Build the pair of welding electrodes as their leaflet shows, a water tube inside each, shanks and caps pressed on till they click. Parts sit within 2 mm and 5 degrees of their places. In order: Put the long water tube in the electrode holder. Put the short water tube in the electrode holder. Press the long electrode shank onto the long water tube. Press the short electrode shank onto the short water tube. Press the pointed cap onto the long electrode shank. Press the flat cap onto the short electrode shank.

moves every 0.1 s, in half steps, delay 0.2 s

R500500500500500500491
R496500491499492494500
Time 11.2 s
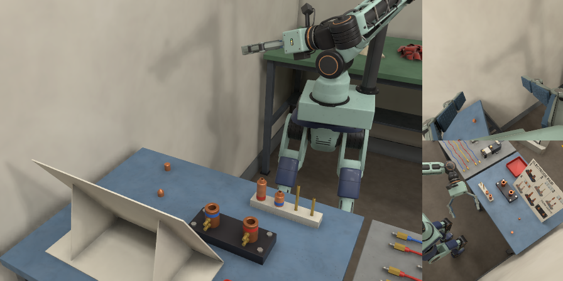C532 R531599544433534566573514567138e642558556

R490500477498480486483
R486500468494470481500
R487500464494468479491
R487502462496468480500
R487506460499468482489
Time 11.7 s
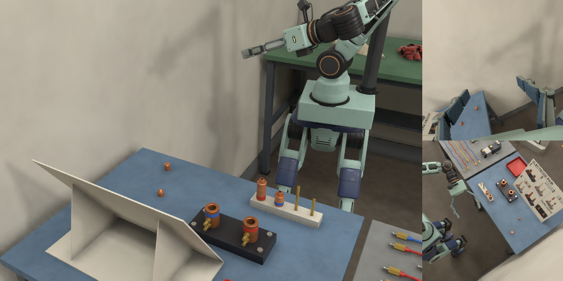C532 R529599539428543554563508578119e639553563

R488508457499466482500
R490508457499466482488
R492512457499466482500
R491514453499466484488
R493516452499466484500
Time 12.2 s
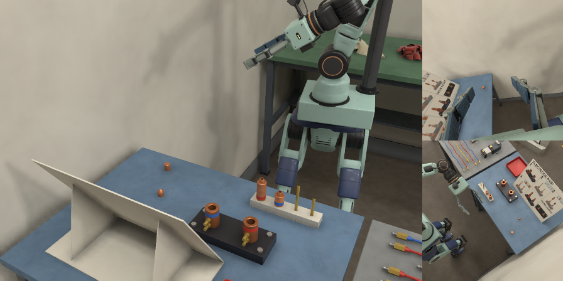C532 R526601528424557530537500593095e629546578

R495518450499466484488
R497520450501466486500
R499524447501464486488
R502528445501464486500
R504530444502464487488
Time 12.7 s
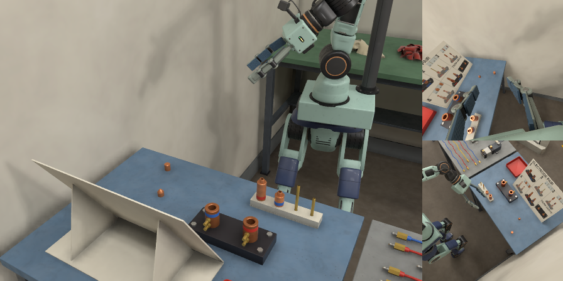C532 R524606515428569506505496600076e618542586

R506532444502464487500
R510536443500464488489
R512538441500464490500
R516542440502462489489
R520546440502462489500e421508502
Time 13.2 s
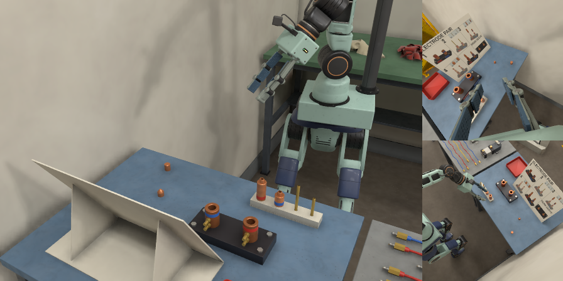C532 R526615499438577484471496596052e607542588

R523548439502464489488
R526552440503464491500
R530556440503462493493
R536558441503462491500
R541560444503462491500
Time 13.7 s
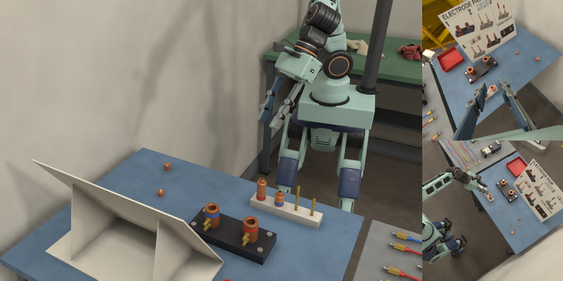C532 R531627485452583470443497582034e585544588

R545564445503462493500
R549568446503462495500
R554572450503462495500
R557574453503464495500
R543554468501472496500
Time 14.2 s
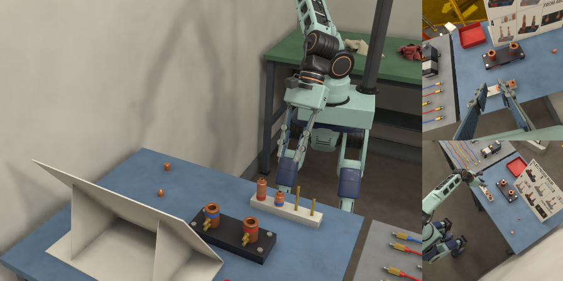C532 R543644469470586459417498556030e566553580

R520524486
hold
hold
R498502500
R492516503
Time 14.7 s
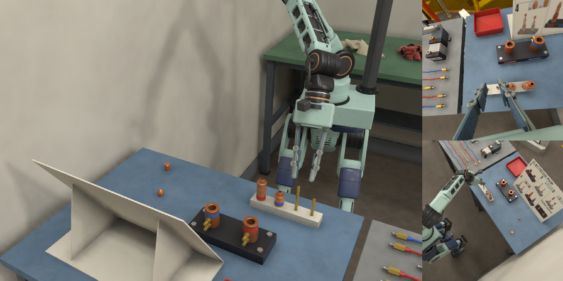C532 R551656462481588456408500539030e559559573

R487532504
R489546504
R494554501
R498552500e488516480
R500540500
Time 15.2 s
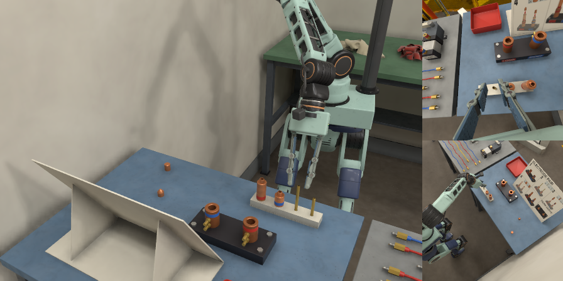C532 R549664463481588456408500539030e557561572

R500522502
hold
hold
R498498500502500500470
hold
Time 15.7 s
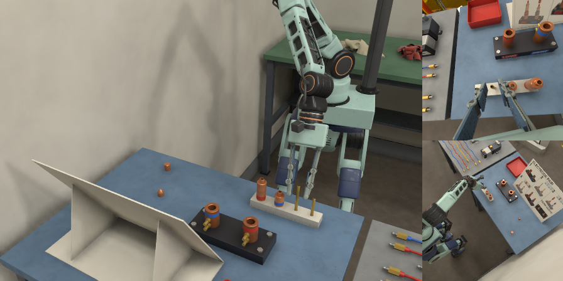C532 R549671463481588456408500539030e555563568

hold
hold
hold
hold
hold
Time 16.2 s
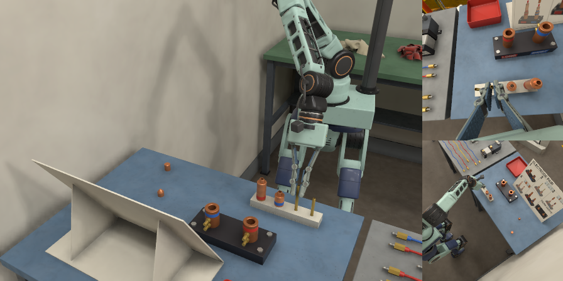C532 R549671463481588456408500539007e555564568

hold
R500486500
R500470500
R500454500
R497446496
R477446484500502500500
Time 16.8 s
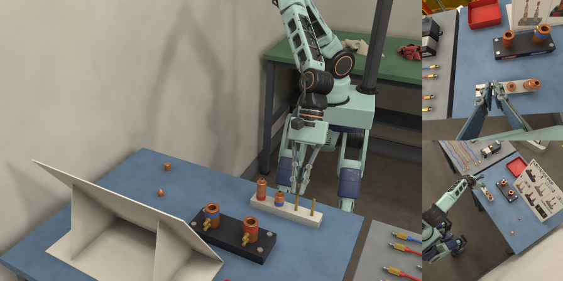C532 R549667463481588456408500539006e556563570

R455450465498504500500
R436460451500506500500
R424464441500508500500
R420468437498510500500
R418470438498508502500
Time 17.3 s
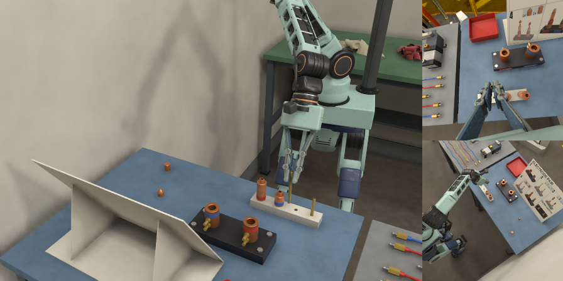C532 R542655458481588457409500541006e553565570

R420476441498508502500
R427484444496508503500
R446498459496506503500
R467506475498504502500
R484506489
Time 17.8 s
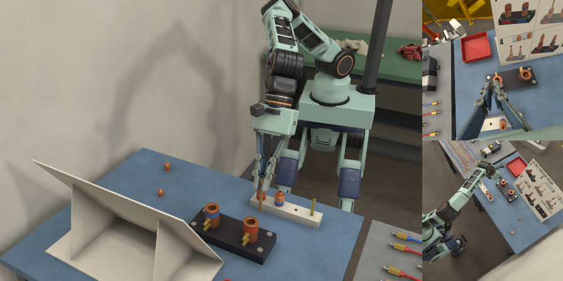C532 R521648442478589459412500548006e548577555

hold
hold
hold
R502514500e494508501
R502528500e492512499
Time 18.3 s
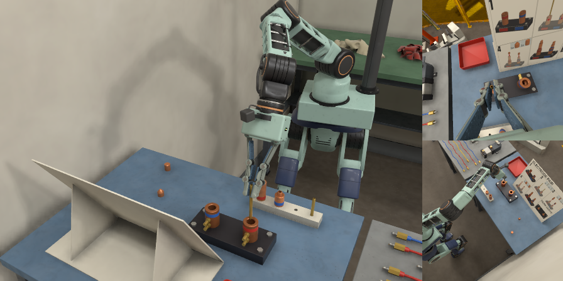C532 R514648437476588459413500550006e547581552

R502536500e493510497
R500536500500500502500e495508497
R500534500e495508497
R500532500e493508497
R500528500
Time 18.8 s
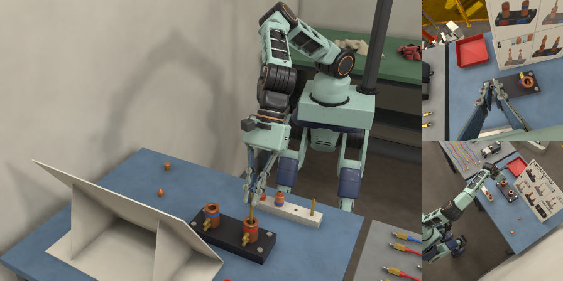C532 R515655437476588459413499550006e546583552

R500524502
R500514502
hold
hold
hold
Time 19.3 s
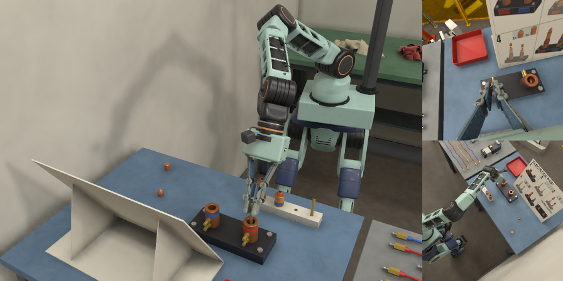C532 R515662437475588459413499550006e545585551

hold
hold
R500500500502500500515
R500500500502500500513
R500500500500500500500
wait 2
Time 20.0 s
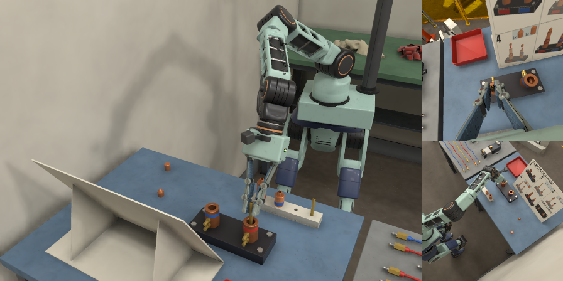C532 R515662437476588460413499550011e545585551

hold
hold
R510492510500498500510
R523484524500496500500
R546480538500494500500
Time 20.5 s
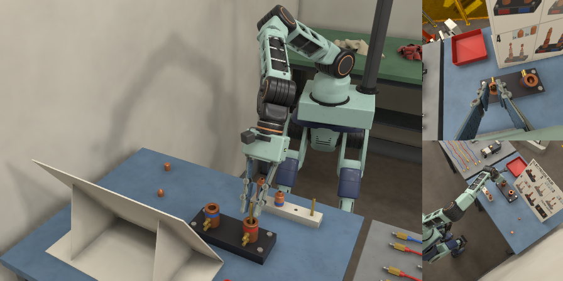C532 R515662437476588459413499550020e545585551

R567484545500492500500
R585492546500492500500
R595500542500490498500
R598508537502488498500e523464528
R597512533502488498500e524470520
